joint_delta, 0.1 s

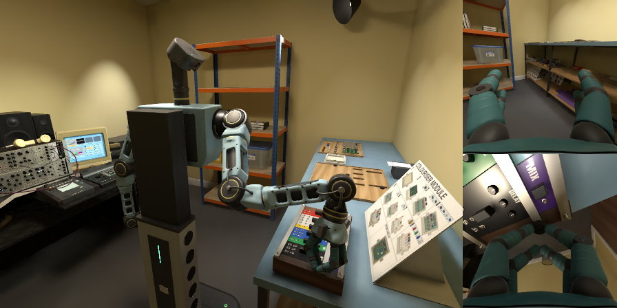R joints -44 11 99 96 30 -115 27, -163 -584 931, -24 12 -96, -45 -89 0, 14, tips 18 -16 131, 19 15 130, -19 6 128, -19 -6 128. L joints -9 34 -80 37 48 96 89, 204 261 732, 83 -54 10, -55 -83 4, 112, tips 19 66 131, 19 -66 131, -19 -66 131, -19 66 131. Torso joints 767. Base. Camera -730 -602 1401, 86 42 -28, 44 -90 -2

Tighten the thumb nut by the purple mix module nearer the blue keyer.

R426520468448628499810486t500510497i500488495m500496498r500505498 L500502500504500498498500 B500500500
